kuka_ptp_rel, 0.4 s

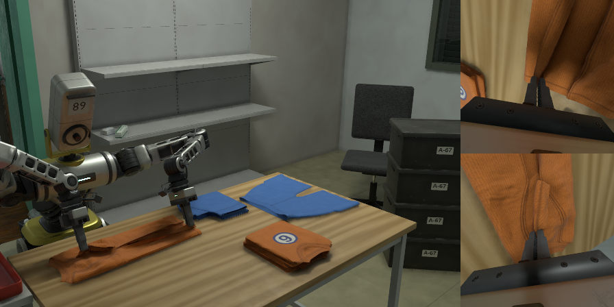R joints 143 25 -124 141 -89 57 18, 326 -96 43, 42 0 -91, 91 0 42, 4. L joints 130 73 -123 135 79 -74 -28, 392 269 34, 42 0 -91, -91 0 -42, 4. Torso joints 228. Base. Camera 1645 -608 778, -73 62 -30, 65 76 0

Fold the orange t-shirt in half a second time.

R: PTP_REL {A1 -0.11, A2 -0.04, A3 -0.11, A4 0.26, A5 -0.39, A6 -0.06, A7 0.42}
R: GRIP(5.5)
L: PTP_REL {A1 -0.07, A2 0.09, A3 -0.07, A4 0.04, A5 -0.14, A6 0.05, A7 -0.02}
L: GRIP(6.0)
